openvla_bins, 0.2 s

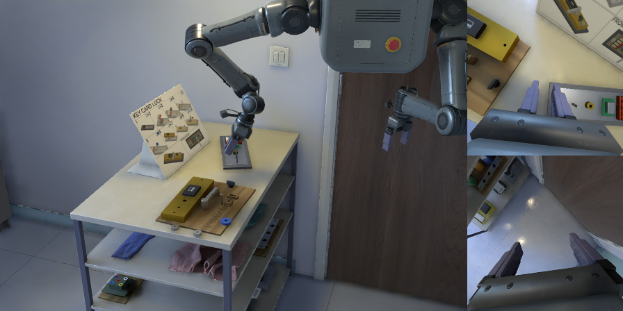R 639 -46 2248, -5 85 52, 82 -26 51, 94. L -20 -24 2223, -45 80 39, 0 -43 90, 27. Base. Camera 1040, -1 -90 -43

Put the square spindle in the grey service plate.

128 128 128 128 128 128 255 125 144 95 128 131 130 73 128 128 128
